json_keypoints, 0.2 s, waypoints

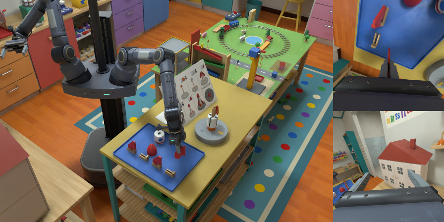R 186 -436 430, 98 18 -7, 18 -98 -10, 110. L 586 515 132, 15 17 -97, -96 28 -9, 5. Base. Camera 1675 497 1328, -76 -3 -65, -5 100 0
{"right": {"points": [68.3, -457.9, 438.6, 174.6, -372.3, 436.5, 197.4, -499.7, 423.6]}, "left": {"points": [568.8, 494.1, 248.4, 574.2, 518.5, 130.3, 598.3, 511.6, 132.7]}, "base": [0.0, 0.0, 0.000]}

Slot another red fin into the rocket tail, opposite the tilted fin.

{"right": {"points": [68.0, -457.8, 438.5, 174.3, -372.2, 436.6, 197.1, -499.6, 423.7]}, "left": {"points": [510.2, 527.3, 259.4, 528.4, 552.1, 143.0, 547.8, 551.5, 147.6]}, "base": [0.0, -0.1, -0.001]}
